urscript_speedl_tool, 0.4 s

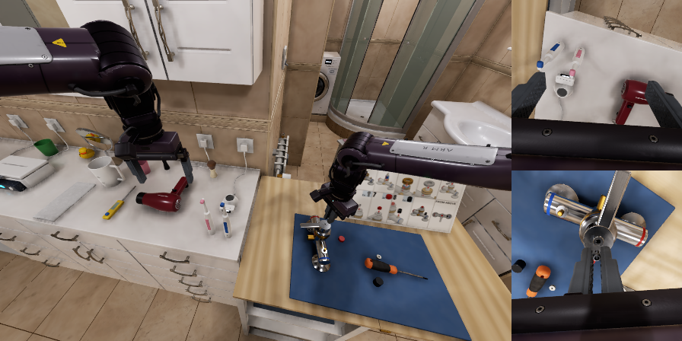R 248 542 370, 0 100 0, -39 0 92, 8. L -227 330 344, 0 100 0, -100 0 0, 110. Base. Camera 731, 0 66 75, 100 0 0

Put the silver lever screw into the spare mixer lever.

speedl(in_tool([0.008, 0.007, 0.012, 0.00, 0.02, -0.11]), a=5) # right
rq_move(255) # right
speedl(in_tool([0.001, -0.001, -0.001, 0.00, 0.00, 0.00]), a=5) # left
rq_move(0) # left
set_base([0.000, 0.000, 0.000])
